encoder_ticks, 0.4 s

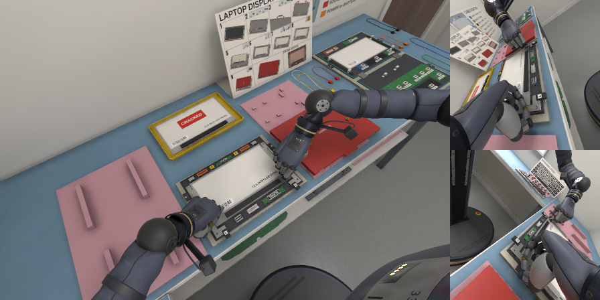R joints 53 54 -68 107 103 -67 -64, 414 -152 0, -2 5 -100, -26 96 5, 0, tips 16 34 106, 19 56 107, 6 43 70, -10 40 63, -21 40 56. L joints 54 58 -75 119 76 -47 -16, 422 124 0, 2 -5 -100, -32 95 -5, 0, tips 19 -35 106, 18 -57 108, 6 -44 69, -10 -40 62, -21 -40 56. Torso joints 643. Base. Camera 216 185 634, 50 -30 -82, -57 -82 -5
2650,2661,1278,3263,3219,1285,1321,0,16,34,106,19,56,107,6,43,70,-10,40,63,-21,40,56,2665,2707,1198,3407,2915,1518,1869,0,19,-35,106,18,-57,108,6,-44,69,-10,-40,62,-21,-40,56,643,0,0,2048

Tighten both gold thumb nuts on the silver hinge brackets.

2562,2763,1301,3437,2898,1513,1874,0,20,47,100,21,46,101,6,43,65,-10,40,59,-21,40,53,2723,2603,1195,3226,3244,1299,1301,0,18,-46,100,21,-45,101,6,-44,65,-10,-41,58,-21,-40,54,643,0,0,2048
